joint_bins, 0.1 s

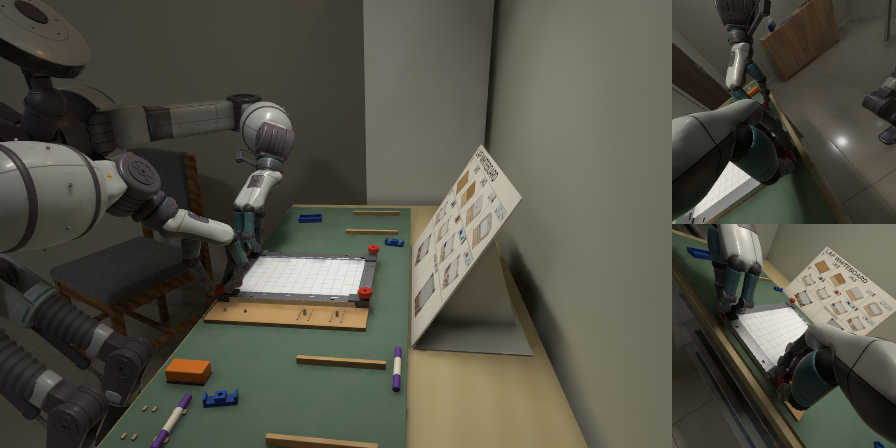R joints 141 62 -112 143 51 -58 67, 564 -125 839, 3 2 -100, 89 44 4, 12, tips 17 42 152, 35 73 154, 10 76 154. L joints 126 57 -95 123 111 -53 -38, 567 84 839, 0 -4 -100, 10 99 -4, 12, tips 22 -42 152, 35 -75 155, 9 -75 154. Torso joints 281. Base. Camera 933 -871 1242, -16 93 -34, 99 16 -4

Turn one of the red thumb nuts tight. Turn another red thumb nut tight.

126 123 130 129 126 116 144 0 128 128 128 128 128 128 128 128 128 126 125 131 124 134 119 113 0 128 128 128 128 128 128 128 128 128 128 128 128 128
